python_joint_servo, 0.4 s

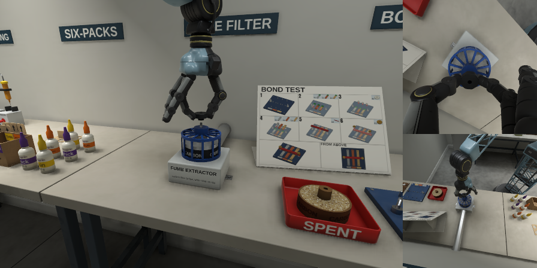R joints 13 64 30 56 -29 66 -163, 949 0 204, 0 1 -100, -100 6 0, 29, tips 0 -28 175, 30 106 171, 0 25 177, -30 95 176. Torso joints 588. Camera 720 -564 334, 36 88 -31, 93 -38 0
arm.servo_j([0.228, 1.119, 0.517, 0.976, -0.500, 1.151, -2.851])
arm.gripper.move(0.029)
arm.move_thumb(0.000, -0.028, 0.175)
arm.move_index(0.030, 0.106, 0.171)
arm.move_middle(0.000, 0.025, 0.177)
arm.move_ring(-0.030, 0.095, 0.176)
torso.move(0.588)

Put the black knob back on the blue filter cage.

arm.servo_j([0.237, 1.122, 0.537, 0.985, -0.522, 1.141, -2.957])
arm.gripper.move(0.014)
arm.move_thumb(0.000, -0.010, 0.169)
arm.move_middle(0.000, -0.003, 0.166)
arm.move_ring(-0.030, 0.096, 0.176)
